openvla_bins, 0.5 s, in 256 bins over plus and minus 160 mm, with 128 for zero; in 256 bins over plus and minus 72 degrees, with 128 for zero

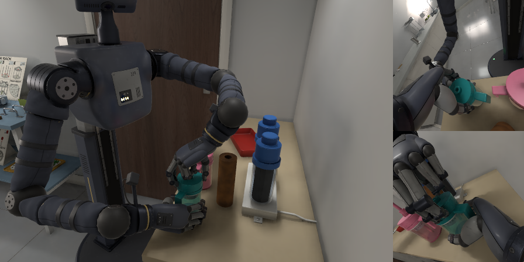R -20 201 692, 37 -5 93, 92 17 -36, 60, tips 16 9 124, 21 83 125, 4 84 125, -12 84 122, -27 81 109. L -19 132 659, 0 90 44, 98 -8 16, 63, tips 18 -7 125, 23 -86 126, 5 -85 125, -10 -43 56, -22 -41 51. Base. Camera 524, 1 -91 -42

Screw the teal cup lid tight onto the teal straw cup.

127 128 127 128 128 128 163 127 100 133 128 144 130 128 136 129 128 132 128 128 129 128 128 128 127 128 124 126 172 134 143 129 128 120 128 127 120 129 128 128 128 128 128 128 128 128 128
